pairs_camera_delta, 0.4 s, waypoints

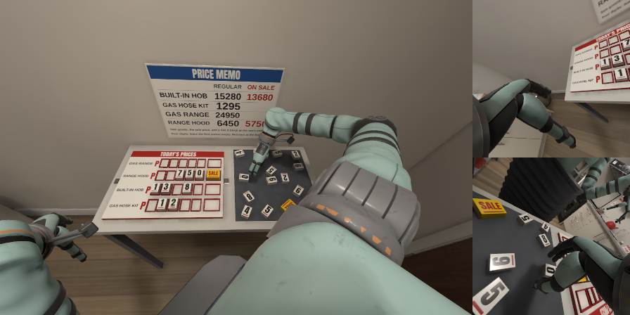R 86 46 707, -5 65 76, -58 60 -55, 49, tips 13 9 105, 18 70 106, 3 70 105. L -347 173 375, -5 65 75, 73 54 -42, 81, tips 13 10 103, 18 -89 104, 3 -90 105. Base. Head -47 47. Camera 631, 5 -65 -76

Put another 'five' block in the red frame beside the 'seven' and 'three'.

R: position x=+65 y=-11 z=+32 rotation rx=-0.4 ry=+5.5 rz=+5.9 grip=+1 thumb thumb_x=+0 thumb_y=+0 thumb_z=+0 index index_x=+0 index_y=+0 index_z=+0 middle middle_x=+0 middle_y=+0 middle_z=+0 | L: position x=+0 y=+0 z=+0 | base forward=+0 left=+0 turn_left=+0.0
